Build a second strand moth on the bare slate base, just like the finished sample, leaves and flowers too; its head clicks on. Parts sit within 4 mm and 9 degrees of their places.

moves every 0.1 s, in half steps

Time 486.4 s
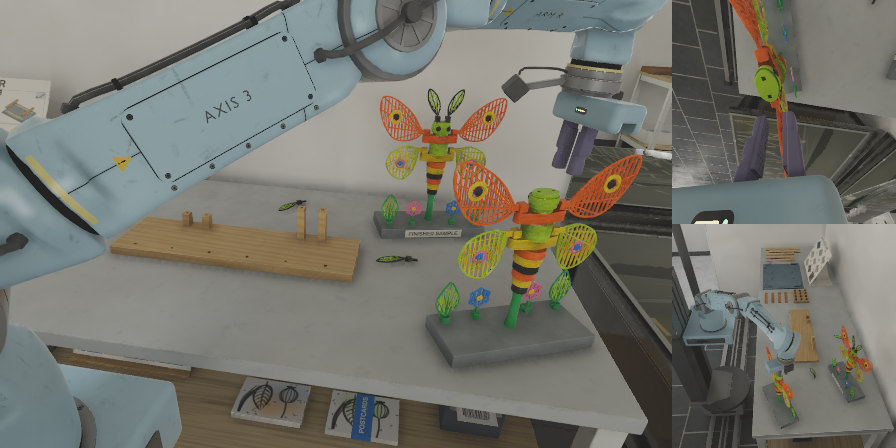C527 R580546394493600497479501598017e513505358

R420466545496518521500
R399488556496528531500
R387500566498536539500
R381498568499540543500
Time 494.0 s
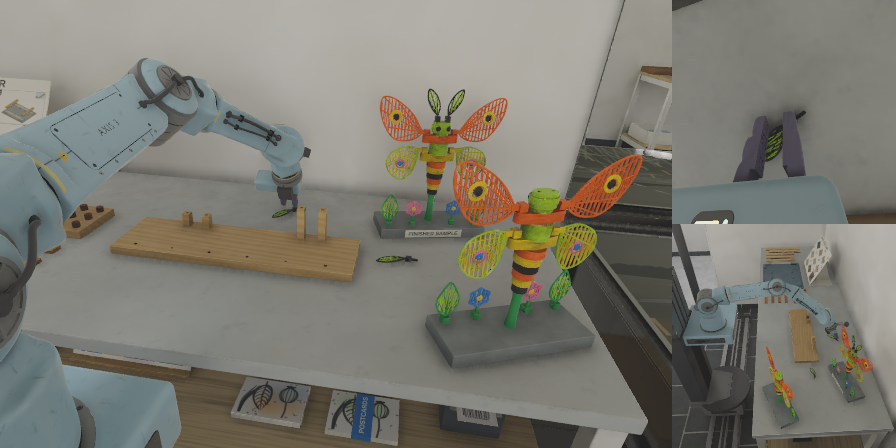C527 R481613501507588548599501483017e440536412

R494510491
R486506482
R483506479
R481506479
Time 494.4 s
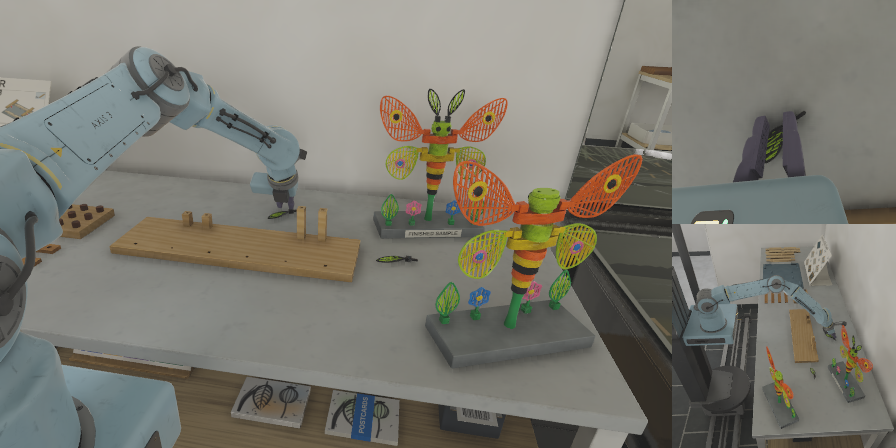C527 R479613498507587548599501483017e437532411

R481508479
R481508477
R481506477
R483506479
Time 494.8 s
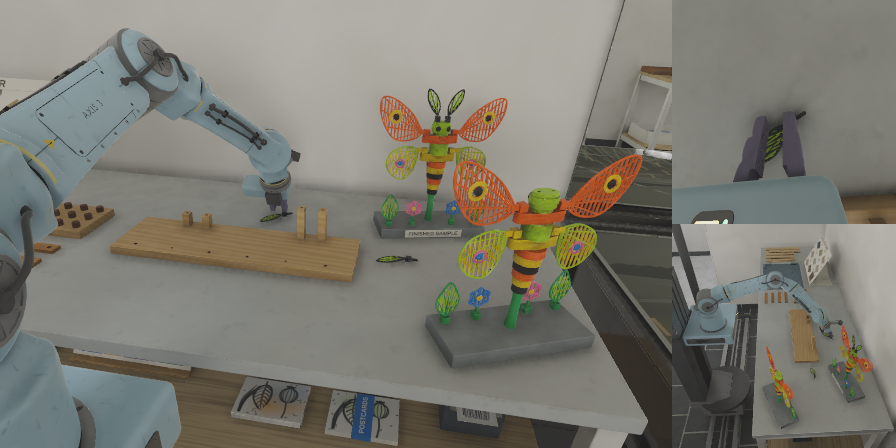C527 R475613493507587548599501484017e434527410

R489500486
R495488495
R498470498
R500458500
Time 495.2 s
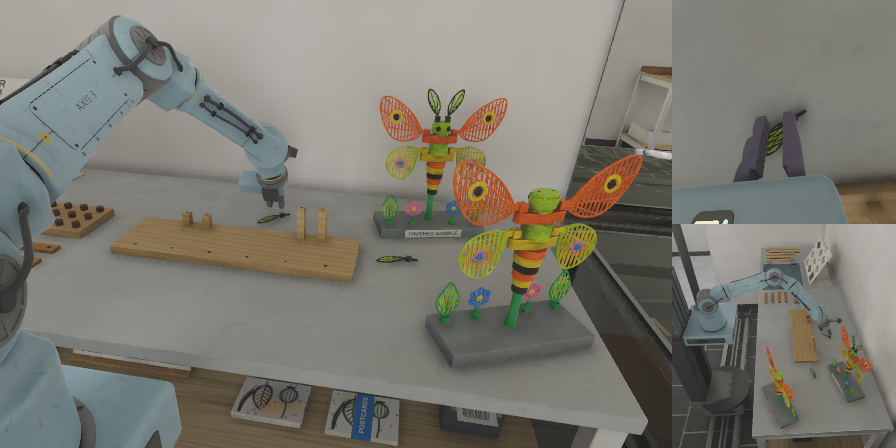C527 R474609491507587548599501484017e433523409

R500470500
R500490500
hold
hold
R500470500498494500500
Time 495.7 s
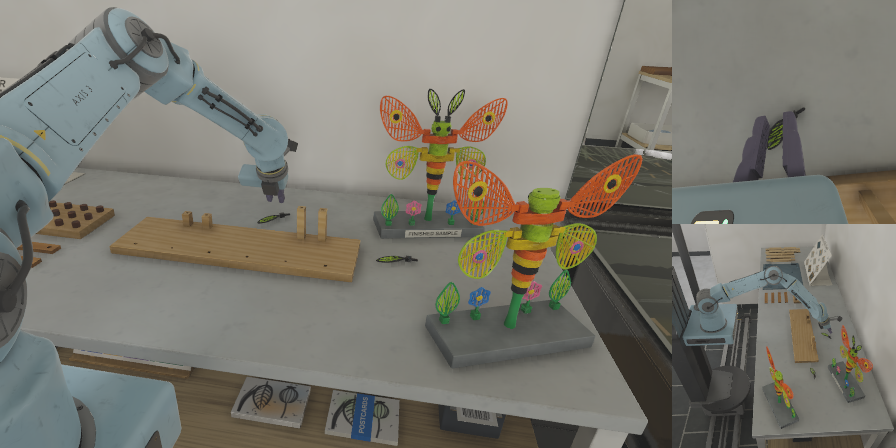C527 R474607491507588548599501484017e432520409

R498440500494484499500
R497422495486468501500
R494420489478454501500
R494426479473448497500
